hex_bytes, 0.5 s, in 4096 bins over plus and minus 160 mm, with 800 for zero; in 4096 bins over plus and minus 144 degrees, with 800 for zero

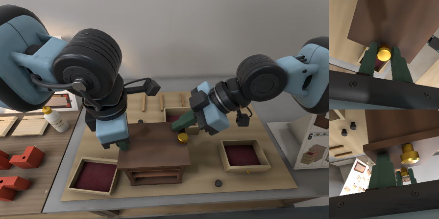R 34 330 221, -68 73 -3, 5 1 -100, 0. L -99 325 177, -1 100 0, 26 0 -96, 24. Base. Head -3 50. Camera 521, 0 77 64, 100 0 0

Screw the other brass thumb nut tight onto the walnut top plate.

800800800800800800FFF8017FF8048008036FEA42800800800800800
